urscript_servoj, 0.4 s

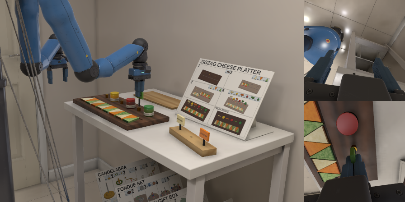R joints -22 20 89 0 -109 -78, 517 -37 106, 0 0 -100, 99 17 0, 7. L joints 55 -7 121 0 -114 55, 252 462 92, 0 0 -100, 94 34 0, 85. Torso joints 782. Base. Camera -188 -1522 520, 45 86 -26, 89 -46 2
servoj([-0.3867, 0.3521, 1.5604, 0.0011, -1.9108, -1.3554]) # right
rq_move(236) # right
servoj([0.9601, -0.1191, 2.1037, -0.0023, -1.9827, 0.9586]) # left
rq_move(25) # left
set_torso([0.782])
set_base([0.000, 0.000, 0.0000])

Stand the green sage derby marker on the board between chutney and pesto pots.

servoj([-0.3866, 0.3443, 1.5373, 0.0011, -1.8805, -1.3554]) # right
rq_move(244) # right
set_base([0.000, 0.000, -0.0001])
